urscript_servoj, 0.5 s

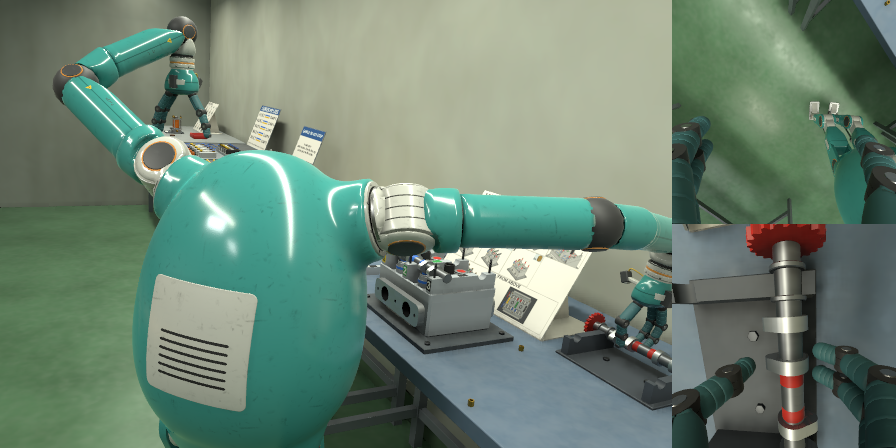R joints 63 86 -73 43 117 -83 14, 395 -670 915, -1 16 -99, 70 -70 -12, 51, tips 0 -35 145, 12 34 147, -12 34 147. L joints 147 100 -106 95 -62 115 -65, 337 429 1256, 0 0 -100, 0 -100 0, 126, tips 0 75 145, 12 -74 147, -12 -74 147. Torso joints 482. Base. Camera -881 -451 1400, 91 33 -24, 36 -93 7
servoj([1.0934, 1.5042, -1.2762, 0.7509, 2.0412, -1.4550, 0.2381]) # right
rq_move(151) # right
set_thumb([0.000, -0.035, 0.145]) # right
set_index([0.012, 0.034, 0.147]) # right
set_middle([-0.012, 0.034, 0.147]) # right
servoj([2.5630, 1.7394, -1.8542, 1.6507, -1.0863, 2.0147, -1.1316]) # left
rq_move(0) # left
set_thumb([0.000, 0.075, 0.145]) # left
set_index([0.012, -0.074, 0.147]) # left
set_middle([-0.012, -0.074, 0.147]) # left
set_torso([0.482])
set_base([0.000, 0.000, 0.0000])

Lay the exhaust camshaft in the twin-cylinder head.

servoj([1.0802, 1.5019, -1.2721, 0.7544, 2.0483, -1.4391, 0.2353]) # right
rq_move(171) # right
set_thumb([0.000, -0.030, 0.145]) # right
set_index([0.012, 0.029, 0.147]) # right
set_middle([-0.012, 0.029, 0.147]) # right
